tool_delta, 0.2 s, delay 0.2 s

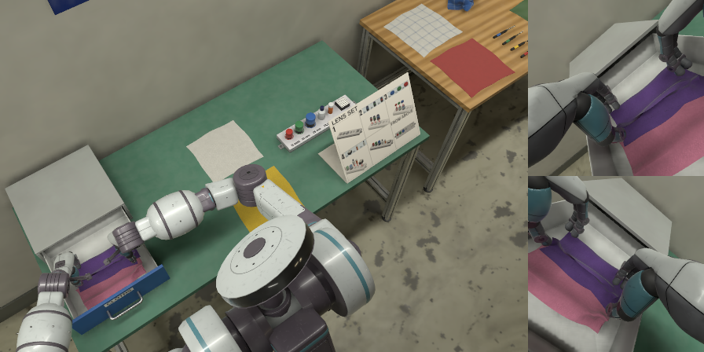R -583 1658 720, 8 99 -11, -67 14 73, 46, tips 22 25 154, 30 91 154, 5 92 154. L -759 1658 642, -2 100 3, 41 4 -91, 46, tips 21 -25 153, 30 -91 155, 6 -92 155. Base. Camera 1742, -4 85 53, 100 5 0

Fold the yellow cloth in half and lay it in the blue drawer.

R484500433492499499499t500500500i500500500m500500500 L514497435497500498499t500500500i500501500m500500500 B500500500
